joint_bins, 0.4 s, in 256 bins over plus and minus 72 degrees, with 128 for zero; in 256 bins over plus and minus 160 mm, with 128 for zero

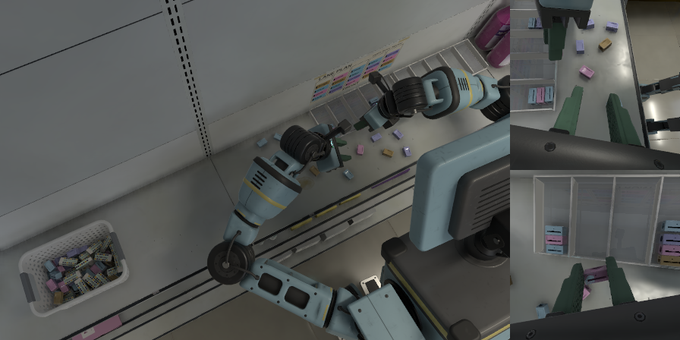R joints 112 22 -71 101 -100 94 -120, 510 -30 1061, 24 20 -95, 31 -94 -12, 28. L joints 107 44 -65 110 -66 74 -39, 447 78 1103, -8 -68 -73, -97 21 -9, 31. Torso joints 429. Base. Camera 177 485 2136, 30 -16 -94, -44 -90 1

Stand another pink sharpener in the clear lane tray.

136 125 119 112 134 138 141 53 128 125 129 142 105 122 70 71 127 128 128 128
